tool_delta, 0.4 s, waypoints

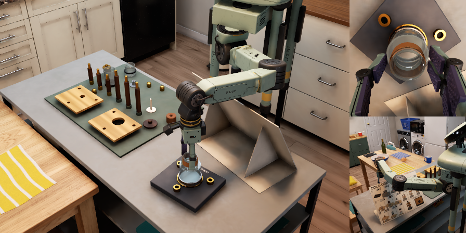R 42 908 1031, 0 100 0, -15 0 99, 64. Base. Camera 1828, -1 58 81, 100 1 0

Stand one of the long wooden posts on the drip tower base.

R500500486500500500500 B500500500
